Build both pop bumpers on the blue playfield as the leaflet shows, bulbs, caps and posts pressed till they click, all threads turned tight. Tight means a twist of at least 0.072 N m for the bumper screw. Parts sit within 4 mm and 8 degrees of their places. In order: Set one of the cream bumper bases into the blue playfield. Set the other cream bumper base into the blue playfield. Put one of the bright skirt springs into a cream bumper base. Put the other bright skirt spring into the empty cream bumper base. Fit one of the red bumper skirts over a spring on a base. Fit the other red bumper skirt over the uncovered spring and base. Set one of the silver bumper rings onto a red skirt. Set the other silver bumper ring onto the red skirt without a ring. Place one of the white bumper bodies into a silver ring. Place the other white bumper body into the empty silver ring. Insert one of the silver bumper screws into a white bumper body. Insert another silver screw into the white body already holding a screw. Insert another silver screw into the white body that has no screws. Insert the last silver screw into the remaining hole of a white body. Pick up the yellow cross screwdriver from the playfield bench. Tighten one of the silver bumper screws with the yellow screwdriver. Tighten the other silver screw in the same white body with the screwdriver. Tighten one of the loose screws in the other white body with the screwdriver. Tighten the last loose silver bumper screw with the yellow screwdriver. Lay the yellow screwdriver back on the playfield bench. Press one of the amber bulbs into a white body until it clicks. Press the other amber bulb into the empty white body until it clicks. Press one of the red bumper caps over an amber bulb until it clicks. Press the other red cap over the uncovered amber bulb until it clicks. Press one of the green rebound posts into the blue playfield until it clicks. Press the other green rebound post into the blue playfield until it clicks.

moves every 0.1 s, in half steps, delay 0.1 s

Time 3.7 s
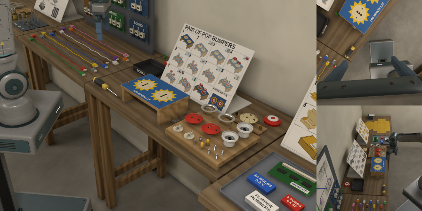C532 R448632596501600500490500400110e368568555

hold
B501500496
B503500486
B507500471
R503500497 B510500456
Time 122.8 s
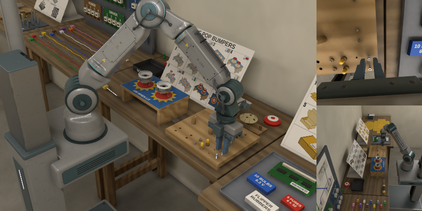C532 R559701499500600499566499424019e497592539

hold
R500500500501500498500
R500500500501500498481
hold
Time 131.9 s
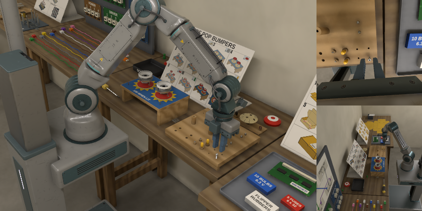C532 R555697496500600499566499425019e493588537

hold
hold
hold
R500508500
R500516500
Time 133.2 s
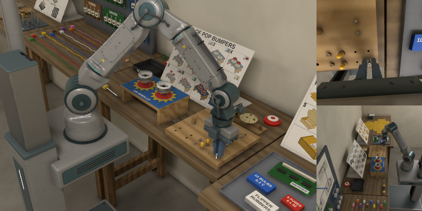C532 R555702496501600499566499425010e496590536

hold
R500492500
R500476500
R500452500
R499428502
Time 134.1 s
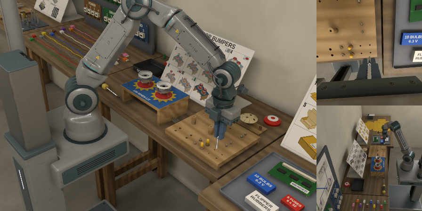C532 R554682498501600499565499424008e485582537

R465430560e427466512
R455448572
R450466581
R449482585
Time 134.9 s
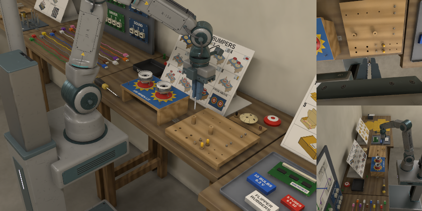C532 R535664530501600499565498424008e454570537

R448500587
R448500590
R448500590
R448500587
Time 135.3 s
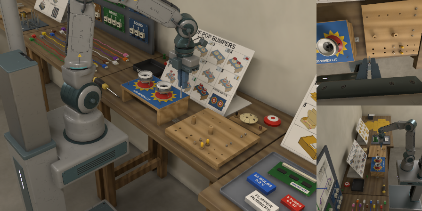C532 R525664547501600499565498424008e444568533

R448500587
R449500588
R456502578
R464504558
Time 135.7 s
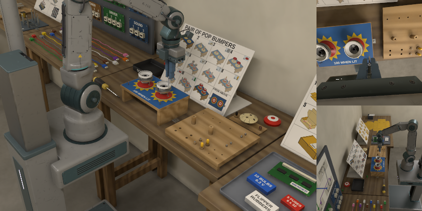C532 R512664569501600499565499424008e441567531

R478512536
R491526516
R499526504
hold
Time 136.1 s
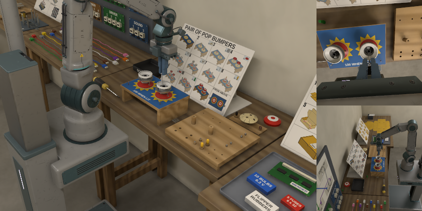C532 R507667578501600500565499424008e441568534

hold
hold
hold
R500504500
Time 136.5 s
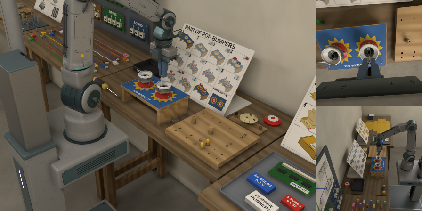C532 R507668578501600500565499424008e442568534

R500508500
R500510500
R502510501
R502512501
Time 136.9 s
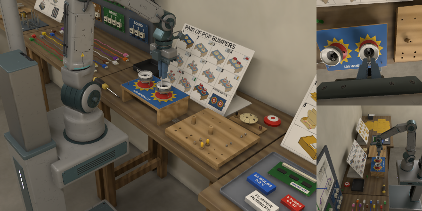C532 R507670578501600500565499424008e442568535

R500512500
R500512500
R500510500
R500510500
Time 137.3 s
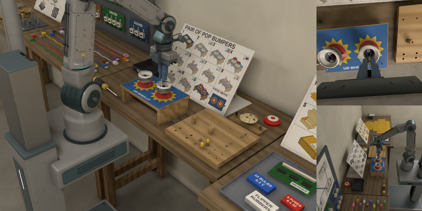C532 R507672578501600500565499424008e443568536

R500510500
R500512500
R500512500
R500512500
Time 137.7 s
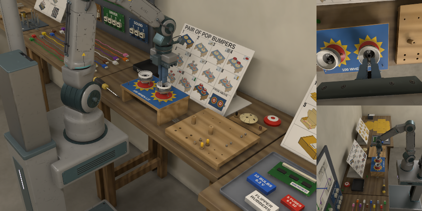C532 R507675578501600500565499424008e444568538

R500510500
R500510500
R500510500
R500512500
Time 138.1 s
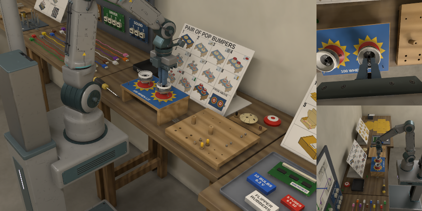C532 R507677578501600500566499424008e445568539

R500512500
R500510500
hold
hold
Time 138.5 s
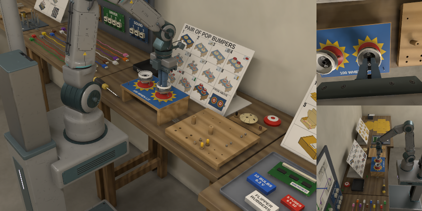C532 R507680578501600500565499424008e446569540

R501500498500500500510
R501500498500500500505
R500500500
hold
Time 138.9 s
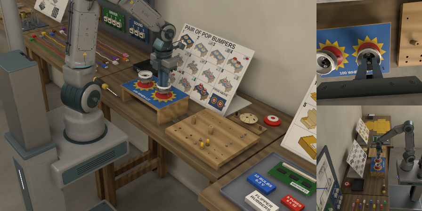C532 R507680578501600500565499424013e446569541

hold
R499490502
R497476503500498500500
R485474511500490500500
R467484527500480500500
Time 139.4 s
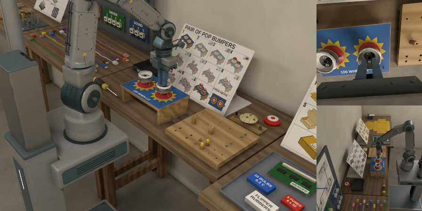C532 R507678578501600500566499425013e445568539

R444496544500468500500
R428500557500458500533
R420500564500452500500
R418500567499450502500
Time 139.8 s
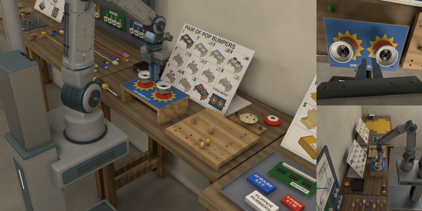C532 R496675587501600500581499442017e441568537

R416500568499450502500
R418500567502450501500
R418500567502450501500
R418500567500452500500
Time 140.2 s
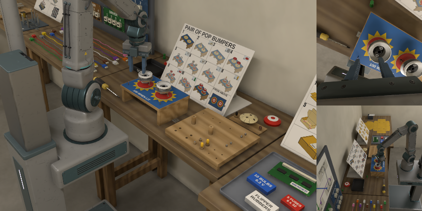C532 R477675602501600500597499476046e439568539

R418500567500452500500
R418498567502452501500
R418500567500450503500
R419500568499450502500
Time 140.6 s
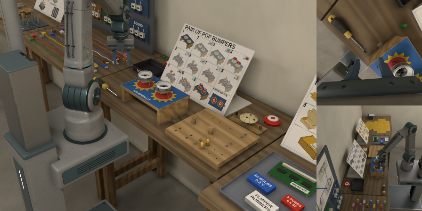C532 R459675617501600500599499513046e438569545

R419508568500452500500e486512554
R420520566502452501500
R428538557502458501500
R446556546500466500500
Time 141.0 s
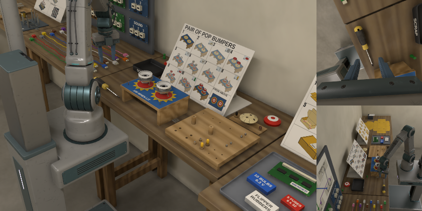C532 R443677630501600500590499544046e436571557

R462568533500476500500
R475576521502484501500
R485570511502492501500
R495554503
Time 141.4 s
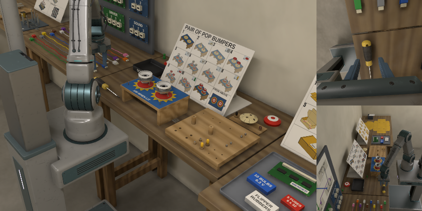C532 R432692639500600500576500565046e435577571

R499532502
R500514500
hold
hold
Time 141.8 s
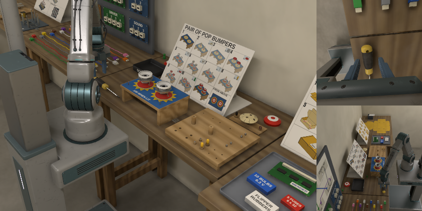C532 R431700640500600500576500566046e434580576

R500500500
R494512500
R489528501
R492542501500502500500
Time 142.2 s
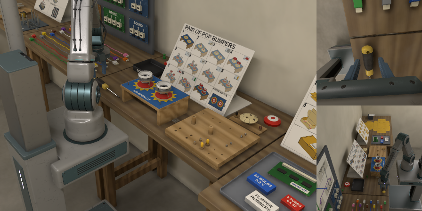C532 R430702640500600500576500566046e434580577

R497546500
R501540498
R501530498500500500497
R501516498500500500497
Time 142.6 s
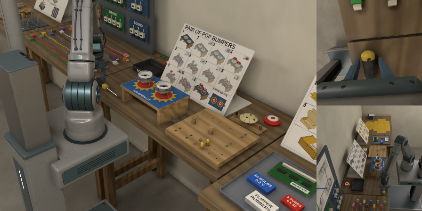C532 R429711640500600500576500565046e434584583

R500504500500500500497
hold
R500500500500500500497
hold
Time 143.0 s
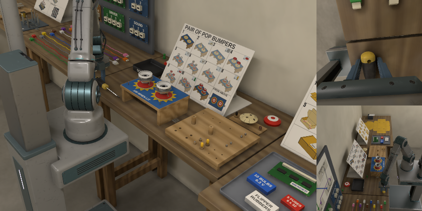C532 R429712640500600500576500565036e434585584

R501500498500500500497
hold
R500498500500500500497
hold
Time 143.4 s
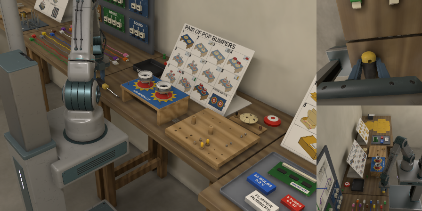C532 R429712640500600500576500565033e434585584

R500496500500500500497
R500484500500500500497
R500466500500500500497
R500440500500500500497
R501418498500500500497
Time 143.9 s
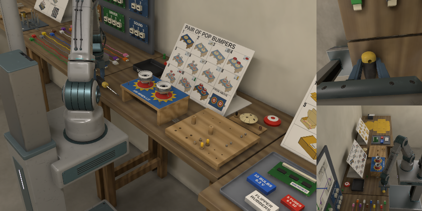C532 R429709640500600500576500565033e434583582

R501402498500500500497
R500398500502500501497
R507404501506500505497
R518416500512500513497
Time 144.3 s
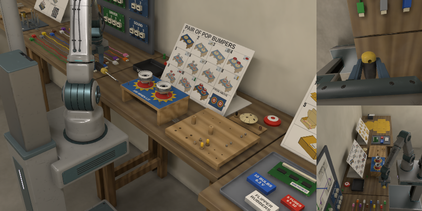C532 R429691640500600500576500565033e435576569

R535444498526498525497
R550470500538498535497
R556484502543500539497
R553492503541500535500
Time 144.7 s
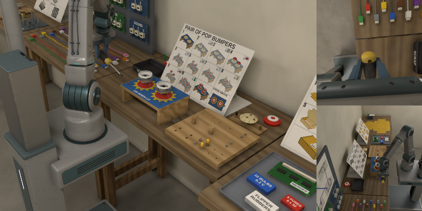C532 R435676640486598515576500566033e439571555

R537506503530498523500
R521514500517498511500
R517508489502500501500
R522496477492500494500
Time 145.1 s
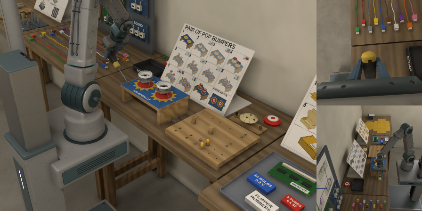C532 R445676640466585540575500566033e444570551

R523482470485500487500
R526474469477500481500
R524470471472500477500
R525470474471500476497
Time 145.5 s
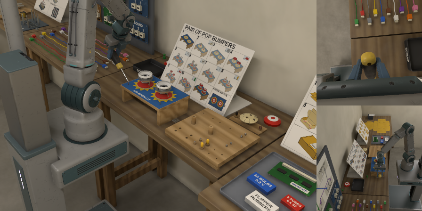C532 R449674635471590533575500566033e442569547

R526472472474500475497
R527474471474500475497
R530472465474500478497
R534474463477500481500
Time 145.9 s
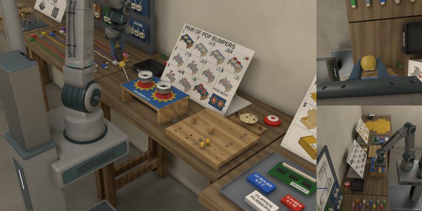C532 R455667628490599512575500566032e440569546

R538474458485500487500
R539476454492500494497
R540480453498500499497
R539486454
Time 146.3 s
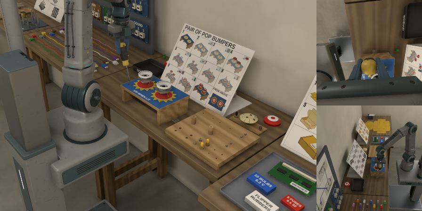C532 R463662620500600500576500566032e438568542

R534490460
R526492469498500499500
R514496483
hold
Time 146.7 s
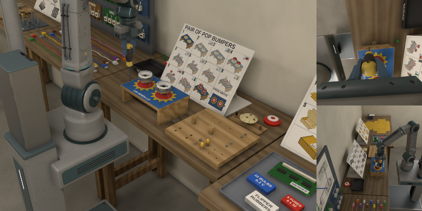C532 R470659611500600500576500566032e437567536

R501500498498500499497
R501500498498500499497
R500500500498500499497
R500500500498500499497
R500500500500500500497
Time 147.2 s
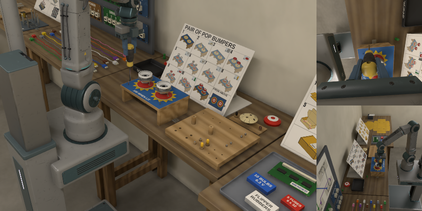C532 R471659610500600500576500565031e437567536

R501500498500500500497
R500498500500500500497
R500498500
R500488500500500500490
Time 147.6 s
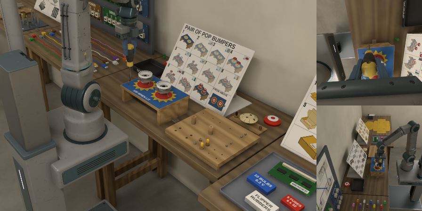C532 R471659610500600500576500565031e437567536

R500470500500500500490
R500442500500500500490
R500414500
R510408495500484500500
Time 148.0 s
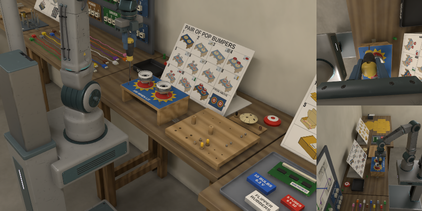C532 R471650610500600500576500565031e436567534

R527418489500456500500
R543444486500432500500
R553472484498418499500
R557490482500412497500
